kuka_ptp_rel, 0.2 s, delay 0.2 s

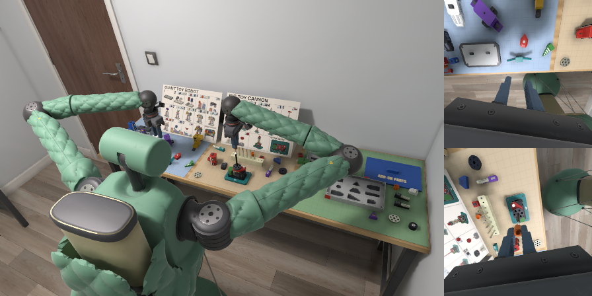R joints 95 48 -75 128 104 -103 -3, 563 -144 216, 0 0 -100, -100 8 0, 15. L joints 132 63 -117 132 111 -87 44, 548 277 211, 0 0 -100, -34 -94 0, 29. Torso joints 458. Camera -435 -554 1058, 71 34 -62, 36 -93 -10

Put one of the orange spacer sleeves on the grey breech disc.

R: PTP_REL {A1 -0.49, A2 -0.09, A3 0.34, A4 0.06, A5 -0.26, A6 -0.20, A7 0.12}
R: GRIP(10.6)
L: PTP_REL {A1 -0.11, A2 0.08, A3 -0.09, A4 0.08, A5 -0.18, A6 0.12, A7 0.00}
SET_torso({t1 1.8})
